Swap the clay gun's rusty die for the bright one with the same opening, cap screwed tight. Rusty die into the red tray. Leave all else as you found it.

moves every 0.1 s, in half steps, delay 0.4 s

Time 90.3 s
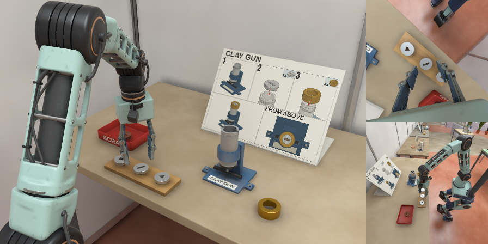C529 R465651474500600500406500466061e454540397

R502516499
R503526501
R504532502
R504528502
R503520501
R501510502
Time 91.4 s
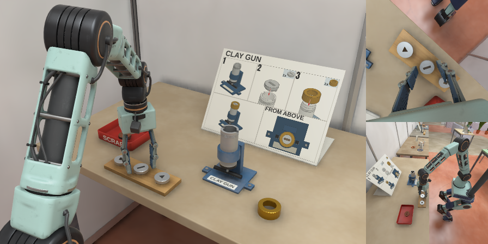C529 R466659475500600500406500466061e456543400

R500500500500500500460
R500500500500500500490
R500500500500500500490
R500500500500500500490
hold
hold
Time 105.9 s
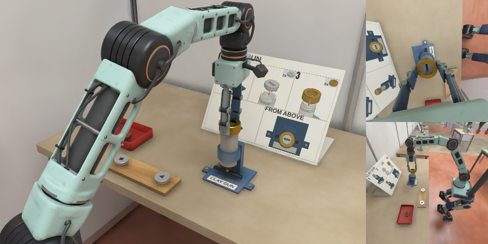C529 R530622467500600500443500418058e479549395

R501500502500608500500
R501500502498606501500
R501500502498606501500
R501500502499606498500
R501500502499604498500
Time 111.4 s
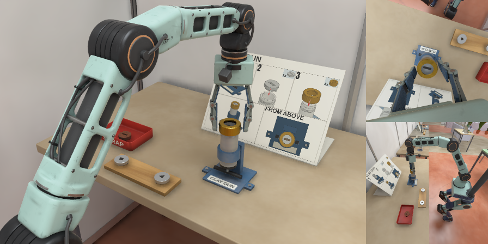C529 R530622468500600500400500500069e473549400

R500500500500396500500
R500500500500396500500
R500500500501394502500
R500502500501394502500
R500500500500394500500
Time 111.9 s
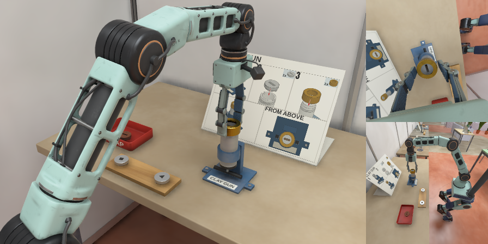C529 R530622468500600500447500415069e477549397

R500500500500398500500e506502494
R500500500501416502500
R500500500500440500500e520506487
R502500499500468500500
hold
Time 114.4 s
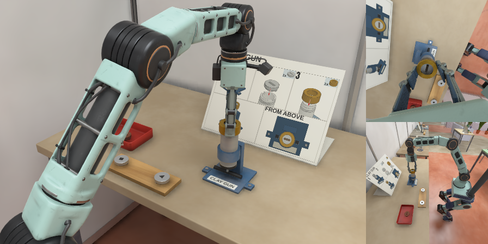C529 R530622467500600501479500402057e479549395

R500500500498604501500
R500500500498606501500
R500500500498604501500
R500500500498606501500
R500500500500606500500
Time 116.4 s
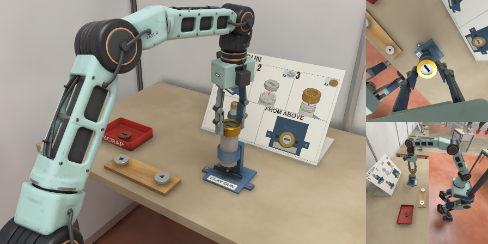C529 R530623467500600501590499543057e465550407

R501500502500582500500
R503500501500562500500e484514523
R501500502500532500500
R501500502500510500500
hold
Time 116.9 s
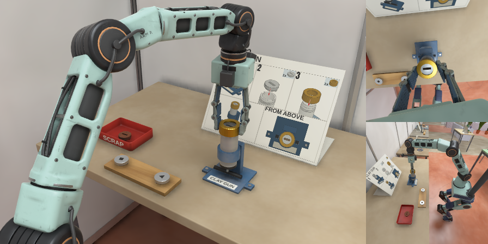C529 R530623467500600500586500449057e462551411

hold
R501500502500498500512
hold
hold
hold
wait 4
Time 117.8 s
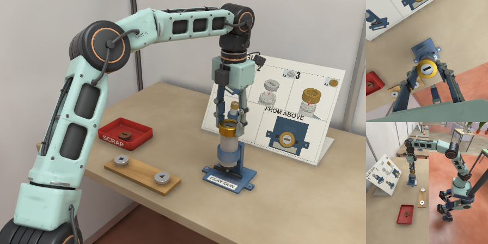C529 R530623467500600500567500426057e460553414

R499500498500488500500
R499500498500466500500
R502500499500438500500
R502500499500414500500
R500500500501402502500
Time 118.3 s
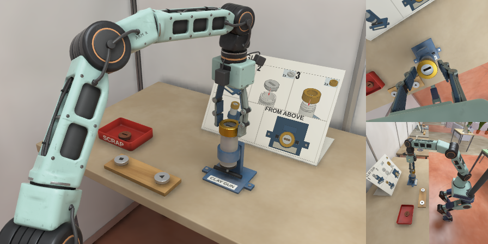C529 R530623468500600500567500426069e460553414

R500500500501394502500
R500500500502394499500
R500498500502394499500
R500498500500394500500
R500500500501396502500
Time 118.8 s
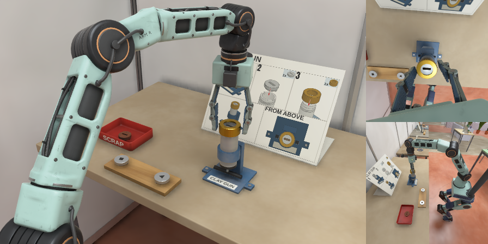C529 R530623468500600500598500481069e462552411

R500500500501394502500e509498492
R500500500500394500500
R498502501500396500500
R500500500500396500500
R502500499501396502500
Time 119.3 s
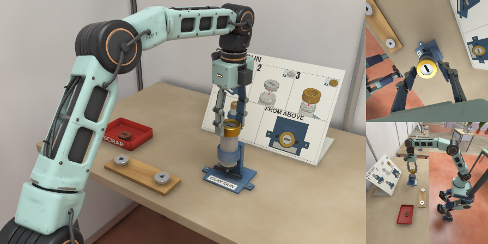C529 R530623468500600500575500566069e466550407

R500500500501394502500
R500500500500394500500
R498500501500394500500
R500500500500394500500
R502500499500396500500
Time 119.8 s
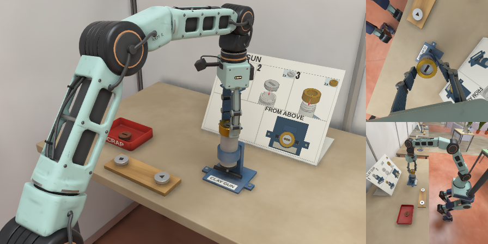C529 R530623468500600500475500597069e469549404

R500500500501396502500
R500500500501396502500
R500500500500396500500
R500500500500394500500
R500500500500394500500
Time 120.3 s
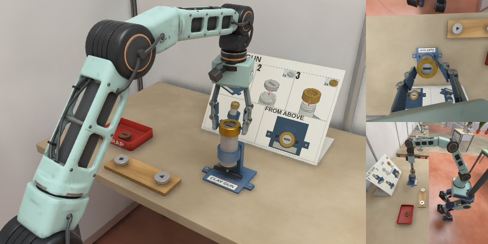C529 R530623468500600500408500538069e472549401

R500500500501394502500
R499500498501396502500
R500500500500396500500
R500500500500394500500
R500500500500394500500
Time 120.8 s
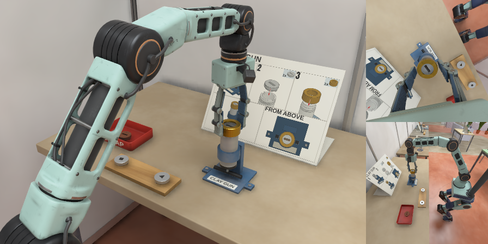C529 R530623468500600500424500435069e476549398

R500500500501396502500
R498500501501394502500
R502500499500406500500
R500500500500426500500
R498500501501452502500e515504490
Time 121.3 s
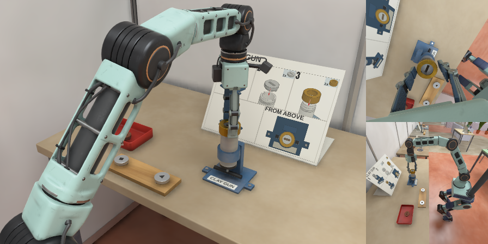C529 R530623467500600499514499401069e480550395

R500502500500480500500
hold
hold
R500498500500502500460
R500498500501500502460
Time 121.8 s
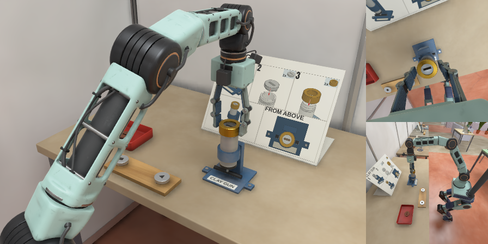C529 R530623468500600500578500437069e484551393

R500500500501500502460
R502500499500500500460
R500500500500500500490
R500500500500500500490
R500500500500514500490
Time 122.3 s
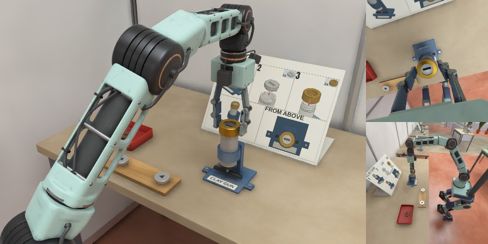C529 R530623468500600500580500441062e484551393

R500502500500536500500
R500502500499562498500
R500502500499586498500
R500502500499602498500
R500502500499606498500
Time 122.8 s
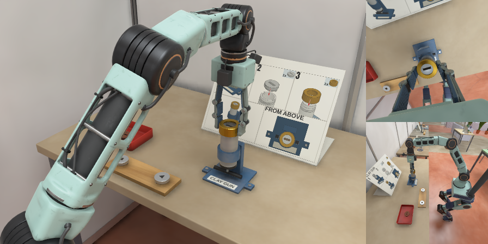C529 R530623468500600500580500440058e484551393

R500502500499604498500
R500502500497604499500
R500502500497606499500
R500502500497608499500
R500502500497608499500
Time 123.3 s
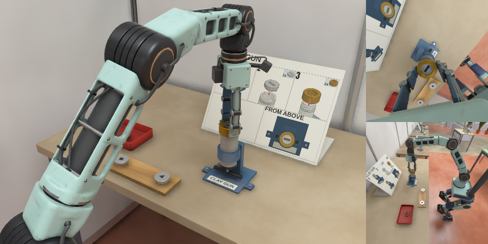C529 R530623467500600501507501400058e481550395

R500502500498606501500
R500502500498606501500
R501502502498604501500
R500502500498606501500
R500502500498606501500
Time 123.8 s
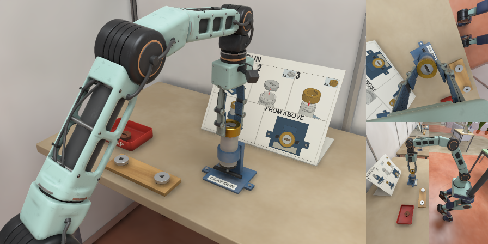C529 R530623467500600501420501441058e476549397

R500502500500606500500
R500502500500606500500
R500502500500604500500
R500502500500608500500
R500502500500608500500
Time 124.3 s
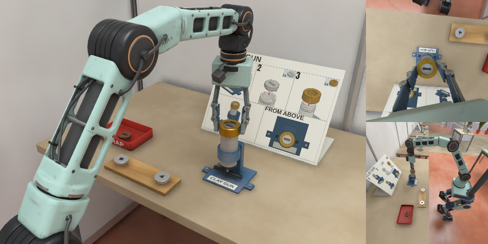C529 R530623468500600500407500537058e473549400

R500502500500604500500
R500502500500608500500
R500502500498608501500
R500502500498606501500
R500502500497606499500
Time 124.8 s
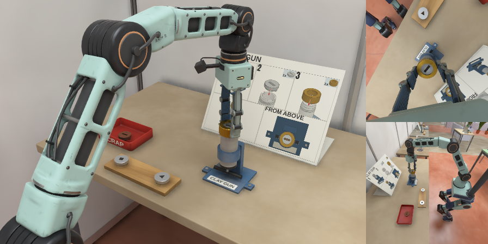C529 R530623467500600500482500598058e470549403

R500502500497604499500
R500502500498606501500
R501502502498606501500
R501502502498606501500
R501502502498602501500
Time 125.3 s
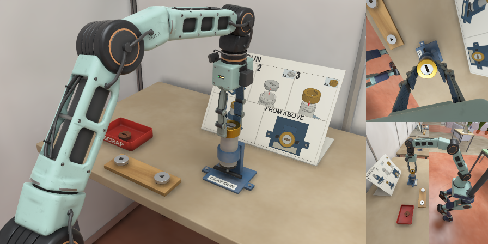C529 R530623467500600501567500574058e466549406

R500502500498592501500
R500502500500580500500
R502500499500568500500
R500500500500550500500
hold
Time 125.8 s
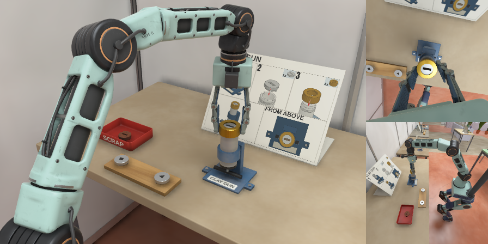C529 R530624467500600500598500483058e463551410

hold
R500500500500504500500
hold
hold
R500500500500504500518
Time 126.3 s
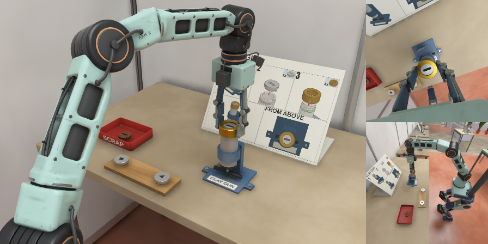C529 R530624468500600500572500431058e461552412

hold
R500500500500502500500
hold
hold
hold
R500494500500500500524
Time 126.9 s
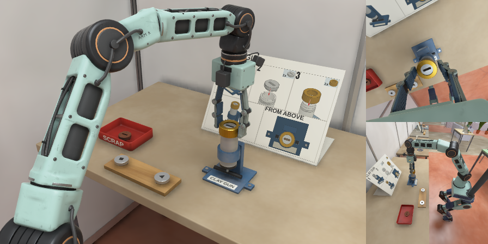C529 R530624468500600500571500430074e461552412

R500482500
R500462500
R500442500
R502434499
R502442499e508508505
R500458500e505510508
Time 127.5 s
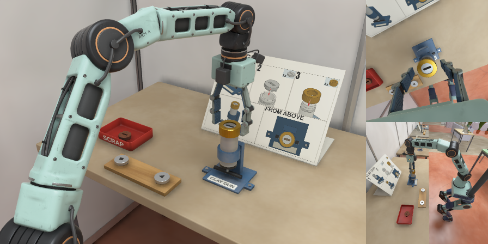C529 R530621468500600500571500430090e461552412

R498474501
R500486500
R500494500
hold
hold
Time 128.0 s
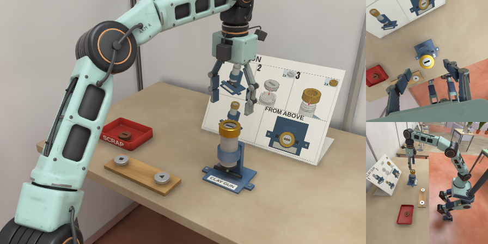C529 R530606468500600500571500430100e463553412

hold
hold
hold
hold
hold
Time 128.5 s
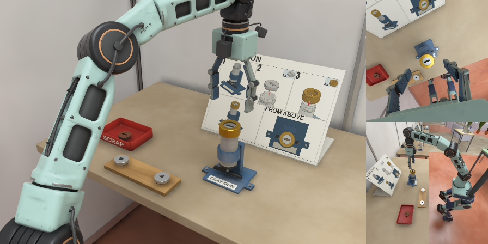C529 R530605467500600500571500430100e464553412

hold
hold
hold
hold
hold
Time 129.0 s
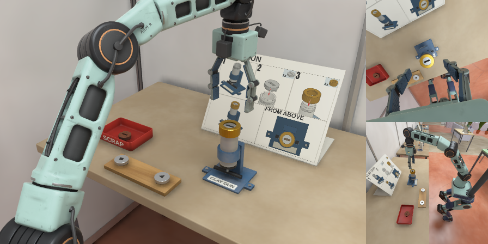C529 R530605467500600500571500430100e464553412

done
